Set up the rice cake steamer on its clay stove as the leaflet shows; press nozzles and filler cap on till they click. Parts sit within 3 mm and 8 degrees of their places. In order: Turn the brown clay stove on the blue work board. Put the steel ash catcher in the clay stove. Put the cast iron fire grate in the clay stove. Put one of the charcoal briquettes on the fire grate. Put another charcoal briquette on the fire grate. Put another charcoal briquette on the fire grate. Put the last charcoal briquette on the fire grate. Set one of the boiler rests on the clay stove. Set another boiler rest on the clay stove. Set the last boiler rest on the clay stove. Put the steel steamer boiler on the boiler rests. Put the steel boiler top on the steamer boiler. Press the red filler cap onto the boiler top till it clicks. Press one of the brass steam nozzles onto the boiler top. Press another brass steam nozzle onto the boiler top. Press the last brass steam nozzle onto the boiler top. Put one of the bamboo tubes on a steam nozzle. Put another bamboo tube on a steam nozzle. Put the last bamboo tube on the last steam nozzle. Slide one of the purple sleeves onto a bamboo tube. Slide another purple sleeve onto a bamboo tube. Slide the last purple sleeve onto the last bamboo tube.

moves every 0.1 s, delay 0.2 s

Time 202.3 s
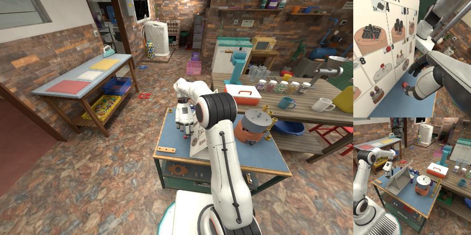C545 R518661380502600499504499400046t521533676i534600678m508601678r486557593l469556584e530561319

R501499499501500502500
hold
hold
hold
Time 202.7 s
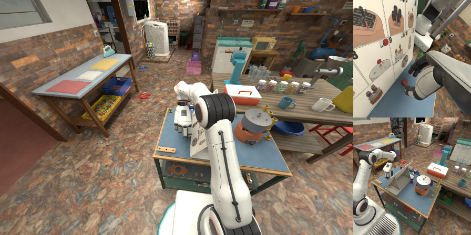C545 R518663380501600500503500400046t521533676i534600678m508601678r486557593l469556584e531561319

hold
R502499499
hold
hold
hold
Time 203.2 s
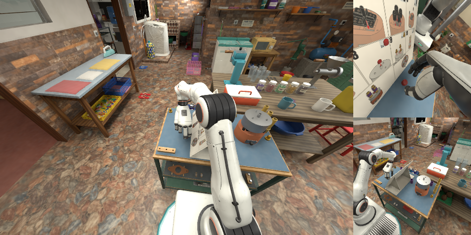C545 R518663380501600500503500400046t521533676i534600678m508601678r486557593l469556584e531561319

R501510497t500504500i500495500m500495500
R502521496500500501500
R502526497t500504500i500495500m501495500
R502522498t500504500i500494500m501495500
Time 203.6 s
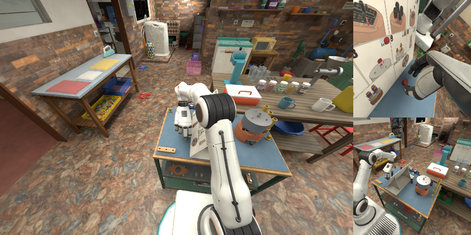C545 R518669379500600500503500400038t521537676i534595678m508596678r486557593l469556584e531562320

R501513498m500495500
Rt500504500i500494500m500495500
Rt500504500i500494500m500495500
Rt500504500i500494500m500495500
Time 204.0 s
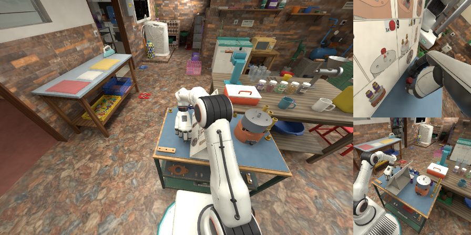C545 R518674379500600500503500400029t521540676i534590678m509591678r486557593l469556584e531564322

Rt500504500i500494500m500495500
Rt500504500i500494500m500495500
Rt500499500i500499500m500495500
Rt500504499i499497499m500499499
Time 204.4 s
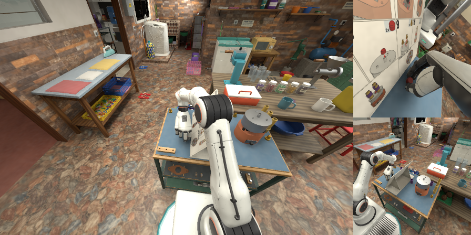C545 R518674379500600500503500400019t521543677i534583679m509584678r486557593l469556584e531564322

Rt501512497i498495498m499497498r500500497l501500497
Rt501515496i499494497m499496497r500500496l501501496
Rt501513497r500500496
Rt501513497i499492498m500494498r500500496l501501496
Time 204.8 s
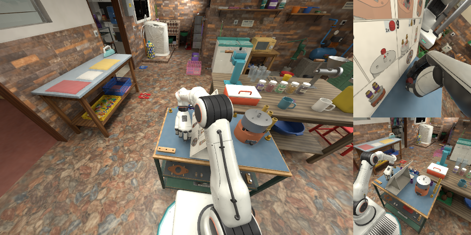C545 R518674379500600500503500400017t521545676i534582678m508584677r486557590l470556581e531564322

Rr500500496
Rr500501496l500501497
R501497500500499500500r500501496l500501497
R504489500501498500500
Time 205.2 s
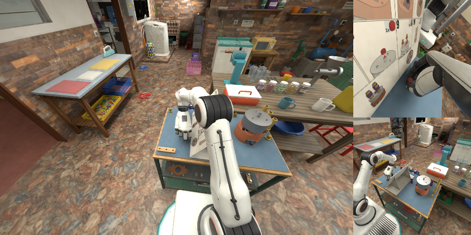C545 R518674379500600500503500400016t521545677i534582679m509584678r486558586l470557577e531564322

R508478499501497499500t501513496r499501496l500501497
R514466500502496497500t501514496m500494497l500501497
R518458501502494495500t501515496i498492497m500493497r499501497
R520453501502492495500t502516496i498491497m500492497r500502498
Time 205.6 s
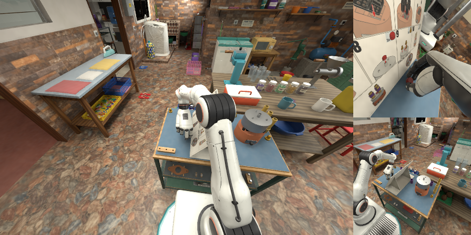C545 R523663380502600503509502400016t521545676i534582679m509584678r486559581l469559573e532559318

R521453501502492495500t502517495
R522453501502493494500r500502499
R522453501502493494500
R522453501502493495500
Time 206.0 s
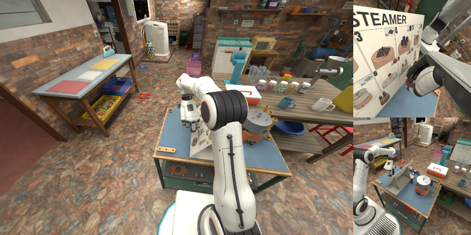C545 R531644381507599507519505402016t521546677i534582678m509584678r486560580l469559573e534552310

R523454501502493495500
R525455501501493495500
R528455501501493495500
R530457500501492495500
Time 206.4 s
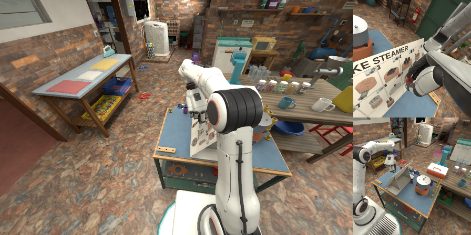C545 R541624382512599512531508405016t521546676i534582678m509584678r486561579l469559573e536547303

R532459500501492495500
R535463500500493496500
R541468500500493497500
R547479500499493498500
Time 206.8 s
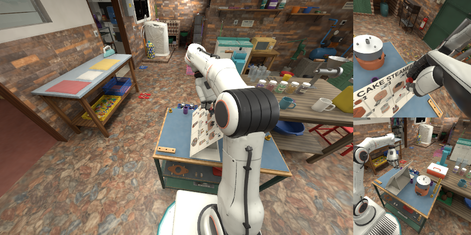C545 R557605383515598515543507410016t521546676i534582678m509584678r486561579l469559573e539543298

R551489500498493499500
R553498501497493500500
R553504500496494501500
R552510501496495502500
